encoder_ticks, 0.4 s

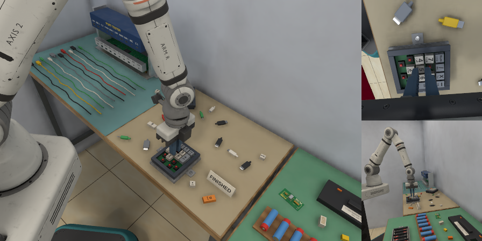R joints 64 36 126 0 18 -116, 240 -372 875, 0 0 -100, 78 -62 0, 10. Torso joints 566. Base. Camera -259 -408 1479, 72 3 -69, 9 -100 4
2779,2454,3487,2050,2255,730,10,566,0,0,2048

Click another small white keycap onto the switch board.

2812,2488,3321,2050,2385,938,28,566,0,0,2048
